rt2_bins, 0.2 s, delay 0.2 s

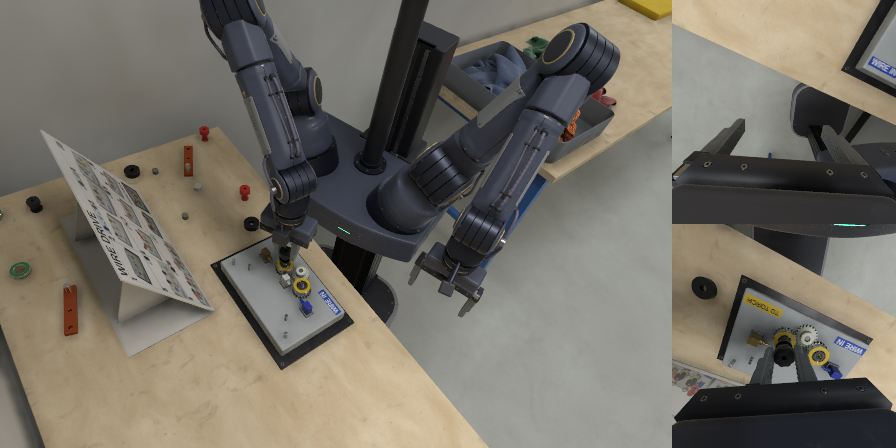R 338 4 958, 0 0 -100, -20 98 0, 28. L 241 330 994, 0 0 -100, 0 -100 0, 110. Base. Camera 835 332 1791, -59 -26 -77, -56 82 15

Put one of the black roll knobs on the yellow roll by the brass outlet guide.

0 128 128 125 128 128 128 221 128 128 128 128 128 128 0 128 128 128
